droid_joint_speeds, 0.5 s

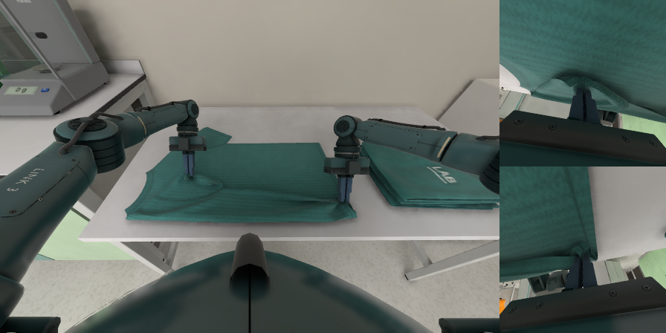R joints 83 45 -100 79 110 -107 35, 398 -285 35, -63 0 -77, 0 -100 0, 4. L joints 84 14 -106 34 116 -113 21, 497 206 38, -65 -1 -76, 1 -100 0, 3. Torso joints 255. Base. Head 0 46. Camera 110 0 464, 70 0 -72, 0 -100 0

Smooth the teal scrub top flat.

[0.00, 0.00, 0.00, 0.00, 0.00, 0.00, 0.00, 0.87, 0.00, 0.00, 0.00, 0.00, 0.00, 0.00, 0.00, 0.86, 0.000, 0.000, 0.000, 0.000, 0.00, 0.00]
